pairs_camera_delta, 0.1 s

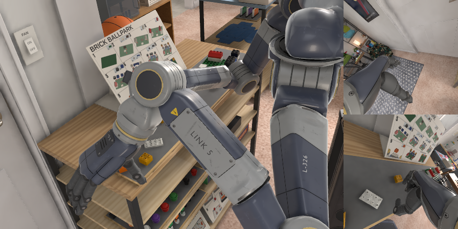R -25 14 1113, 9 79 61, -25 -57 78, 30, tips 16 16 107, 16 78 108, 6 43 75, -10 40 66, -22 39 59. L -113 137 598, 8 79 60, 95 -25 20, 96, tips 15 12 123, 21 -106 124, 4 -106 125, -13 -107 122, -28 -104 102. Base. Camera 755, -9 -79 -60

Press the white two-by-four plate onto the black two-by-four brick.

R: position x=-26 y=+33 z=-19 rotation rx=-0.2 ry=+2.4 rz=+1.9 grip=+1 thumb thumb_x=+0 thumb_y=+0 thumb_z=+0 index index_x=+0 index_y=+0 index_z=+0 middle middle_x=+0 middle_y=+0 middle_z=+0 ring ring_x=+0 ring_y=+0 ring_z=+0 little little_x=+0 little_y=+0 little_z=+0 | L: position x=+0 y=+0 z=+0
